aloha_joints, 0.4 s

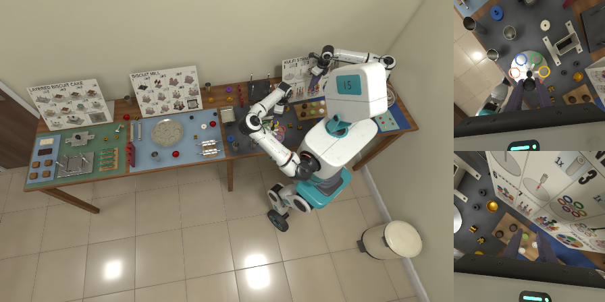R joints 126 69 -122 106 -78 89 32, 420 -379 963, 0 0 -100, 1 -100 0, 38. L joints 117 16 -103 102 -66 80 117, 384 16 988, 0 0 -100, 58 -82 0, 30. Torso joints 334. Base. Camera -60 744 2175, 35 -28 -89, -65 -76 -2
[2.040, 0.273, -1.802, 1.787, -1.145, 1.394, 2.037, 0.23, 2.206, 1.210, -2.137, 1.845, -1.357, 1.549, 0.562, 0.30, 0.334, 0.000, 0.000, 0.000]

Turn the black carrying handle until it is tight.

[1.931, 0.289, -1.705, 1.788, -1.234, 1.474, 1.170, 0.00, 2.205, 1.208, -2.137, 1.841, -1.356, 1.549, 0.560, 0.30, 0.333, 0.000, 0.000, -0.001]
